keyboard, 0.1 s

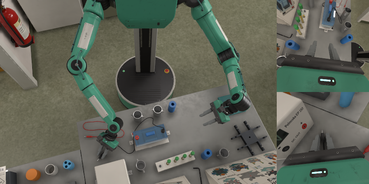R -240 1345 260, -43 64 -63, -82 0 57, 21. L 316 1174 406, -68 72 -17, -25 0 97, 40. Camera 1361, -2 90 44, 100 2 0

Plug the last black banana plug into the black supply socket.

R> x20
